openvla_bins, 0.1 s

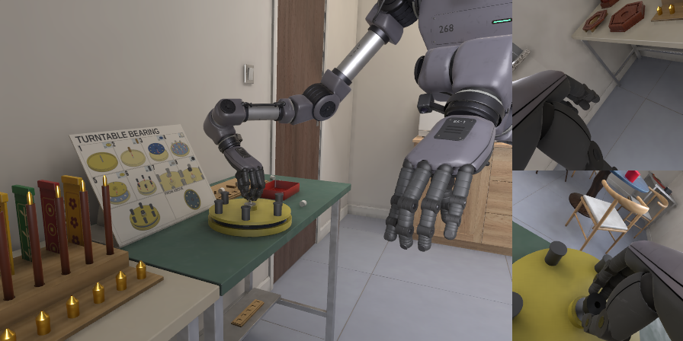R -18 67 1077, 0 98 19, 81 12 -58, 25, tips 15 27 124, 22 67 125, 5 69 125, -12 61 122, -31 63 109. L 212 67 472, -1 98 19, 79 -11 60, 96, tips 15 12 123, 26 -105 124, 5 -106 125, -16 -106 122, -40 -102 103. Base. Camera 360, 1 -98 -19

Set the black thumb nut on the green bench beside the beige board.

128 128 128 128 128 128 26 128 128 128 128 128 128 128 128 128 128 128 128 128 128 128 128 128 128 128 128 128 255 128 128 128 128 128 128 128 128 128 128 128 128 128 128 128 128 128 128
